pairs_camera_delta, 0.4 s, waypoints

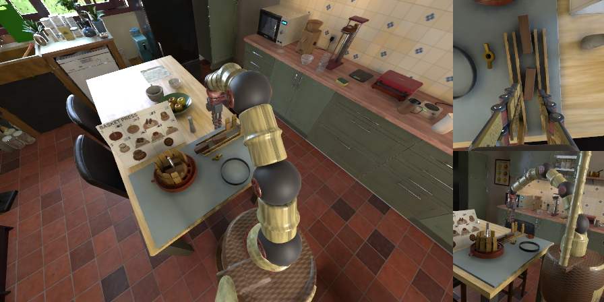R -65 -169 978, -1 57 82, -53 -70 48, 30. Base. Camera 911, 0 -56 -83

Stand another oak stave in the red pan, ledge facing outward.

position x=+74 y=-81 z=+79 rotation rx=+0.6 ry=-1.7 rz=-2.8 | base forward=+0 left=+0 turn_left=+0.0
